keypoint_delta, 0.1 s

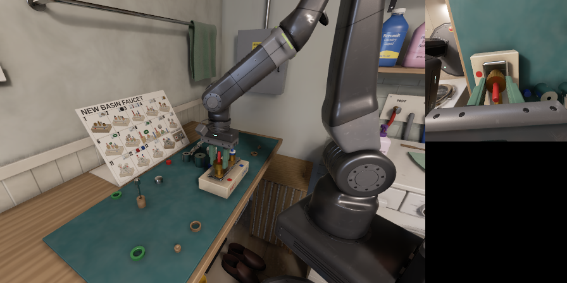R 20 333 552, 0 100 0, -86 0 51, 35. Base. Camera 441, 0 42 91, 100 0 0

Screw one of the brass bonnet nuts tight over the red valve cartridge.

R500502500478500490524500510
